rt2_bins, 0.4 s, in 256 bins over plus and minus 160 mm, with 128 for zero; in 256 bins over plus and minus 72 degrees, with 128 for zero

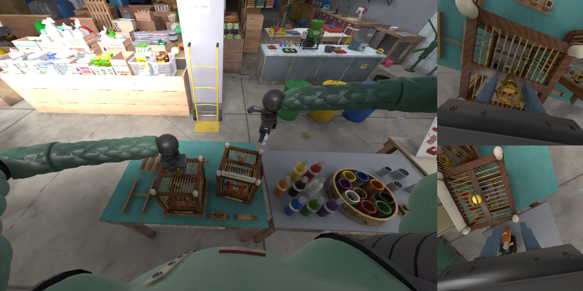R 631 -290 1152, 0 1 -100, 91 -40 0, 42. L 542 146 1040, -1 0 -100, -6 -100 0, 54. Base. Head -7 49. Camera 142 -11 1684, 65 -8 -76, -12 -99 0

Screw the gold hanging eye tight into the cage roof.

0 128 128 128 128 128 128 157 128 128 128 128 128 204 131 128 128 128 128 128
